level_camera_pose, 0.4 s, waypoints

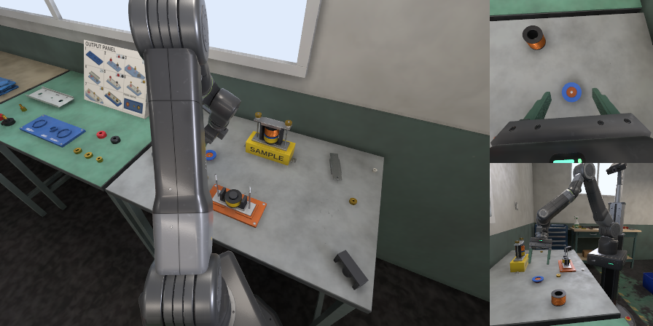R -141 606 688, -38 88 28, 45 -9 89, 80. Base. Head -27 47. Camera 1508, 0 73 68, 100 0 0
R465651422462588528545491589080 B500500500 E500500

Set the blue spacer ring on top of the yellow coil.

R464661424464589527545492589080 E501500
